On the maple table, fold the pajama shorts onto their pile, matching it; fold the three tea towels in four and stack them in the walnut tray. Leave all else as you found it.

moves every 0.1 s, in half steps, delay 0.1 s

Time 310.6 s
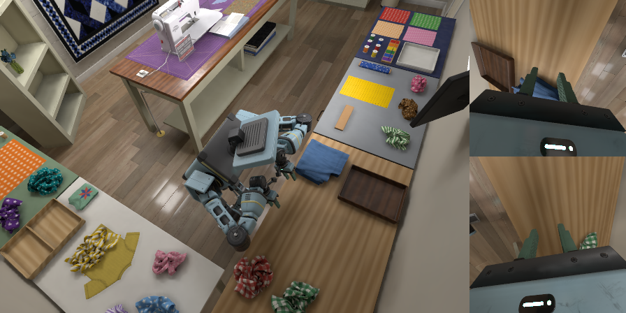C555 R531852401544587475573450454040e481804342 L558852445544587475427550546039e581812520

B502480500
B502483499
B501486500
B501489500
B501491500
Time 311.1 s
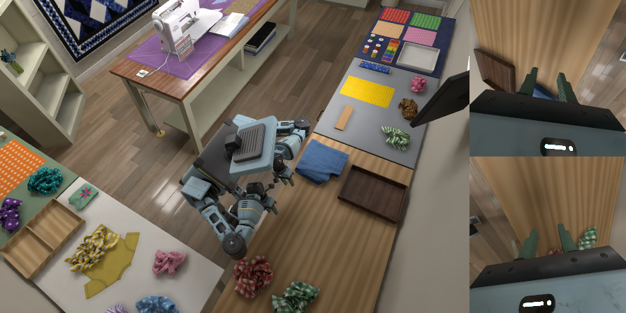C555 R527852394544587476573450454040e477804335 L555852437544587476427550546039e578812513

B501494500
hold
hold
hold
hold
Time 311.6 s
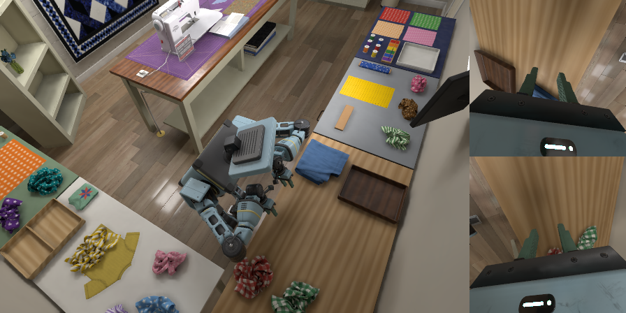C555 R527851392543587475573450454040e477804332 L554852436544587475427550546039e577812510

hold
R497500496 L502498502498500500500
R495502493500498502500 L505494503496500501500
R490504487499496506500 L507490507494498499500
R483504480499496508500 L511486508490498500503
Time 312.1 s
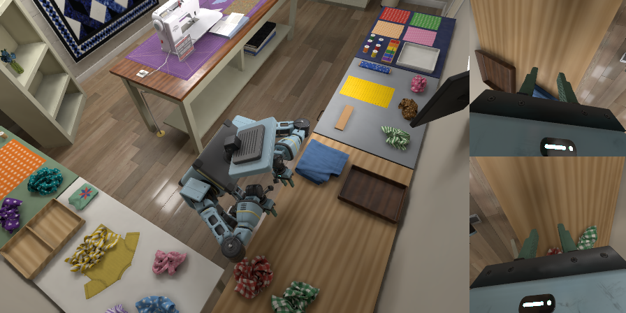C555 R526852390542587476575452455040e475805331 L555851436544586473427551544039e577812513

R478506473499494508500 L516480512486498500500
R475508470500494510500 L518476513484498501500
R472508464500492512500 L521472517484496499500
R469508460500490514500 L523470519482496499500
R466510455500490514500 L525466518478496501500
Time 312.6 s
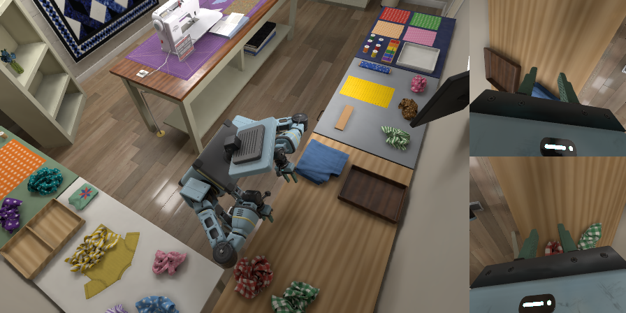C555 R518854382534591479582460460040e463807325 L560844440545581462426557534042e575812526

R464510453500490514500 L528464522476496502500
R462510453501490516500 L530464524476498500500
R460510452499488518500e436504482 L530462522476498500500
R462510451501488516500e435500488 L530462522476496502500
R462510451501488516500 L528462524476496502503
